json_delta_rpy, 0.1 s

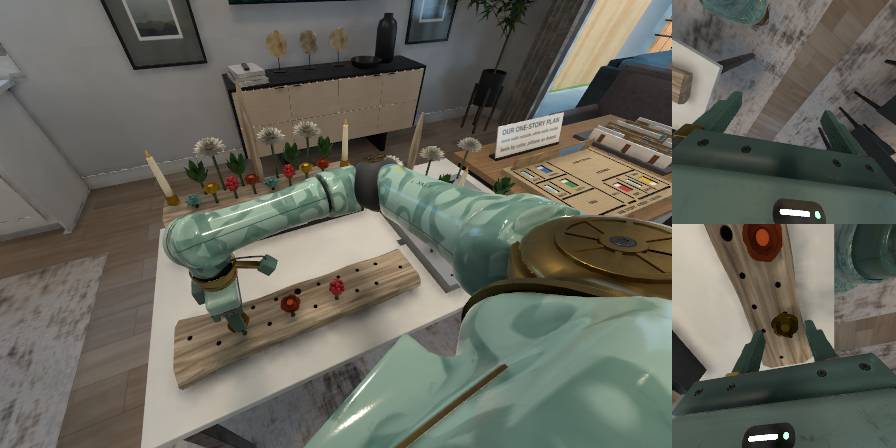R 423 -82 122, 0 1 -100, -94 35 0, 56. L 326 424 309, 0 0 -100, 0 100 0, 110. Base. Head -43 44. Camera 106 -55 607, 52 -49 -70, -68 -73 0

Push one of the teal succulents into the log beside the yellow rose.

{"right": {"position": {"x": -8.8, "y": -20.0, "z": 3.3}}}
